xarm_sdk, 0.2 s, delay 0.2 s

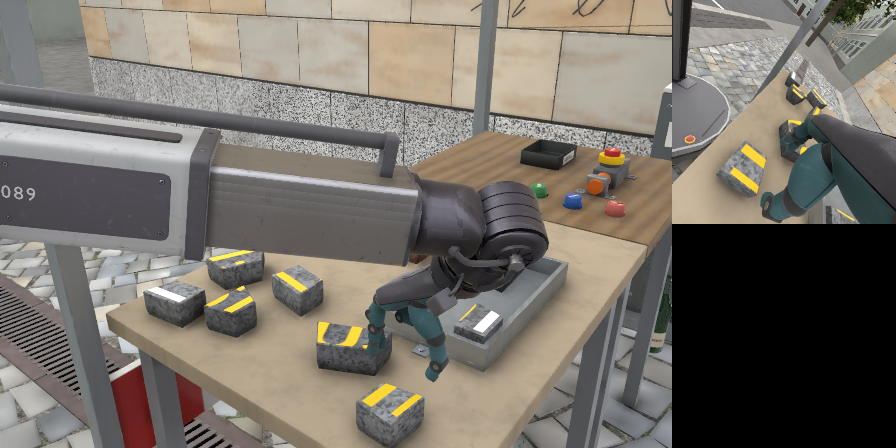R 430 -403 91, 1 0 -100, 21 98 0, 68, tips 15 6 122, 24 89 123, 6 89 123, -9 31 77, -18 32 69. Base. Camera -114 -649 533, 78 48 -41, 52 -85 -2
arm.set_servo_cartesian([430.2, -402.9, 91.1, -179.9, 0.6, 167.7])
arm.set_gripper_position(619)
arm.move_thumb(14.7, 6.2, 122.1)
arm.move_index(24.1, 89.2, 122.9)
arm.move_middle(6.5, 88.9, 123.3)
arm.move_ring(-8.7, 31.3, 77.3)
arm.move_little(-17.9, 32.2, 68.7)
base.move(0.0, 0.0, 0.0)

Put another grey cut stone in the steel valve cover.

arm.set_servo_cartesian([399.0, -397.0, 88.0, -180.0, 0.0, 167.1])
arm.set_gripper_position(621)
arm.move_thumb(15.1, 6.1, 121.8)
arm.move_index(24.0, 88.3, 123.0)
arm.move_middle(6.4, 88.4, 123.0)
arm.move_ring(-8.7, 31.2, 77.0)
arm.move_little(-17.8, 32.7, 70.9)
